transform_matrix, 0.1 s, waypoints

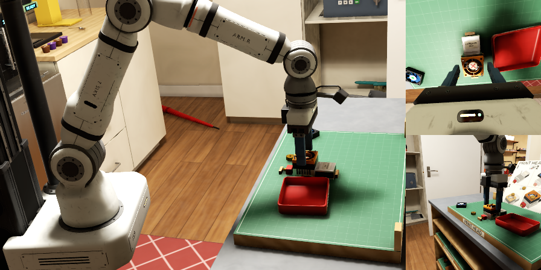R 600 -3 85, 0 0 -100, -26 -96 0, 66. Camera 549 -1164 685, -14 90 -42, 99 9 -12
matrix: 0.965 -0.263 -0.001 0.600 -0.263 -0.965 0.000 -0.003 -0.001 0.001 -1.000 0.085; gripper: 0.066

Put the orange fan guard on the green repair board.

matrix: 0.966 -0.260 0.000 0.600 -0.260 -0.966 -0.005 -0.003 0.001 0.005 -1.000 0.083
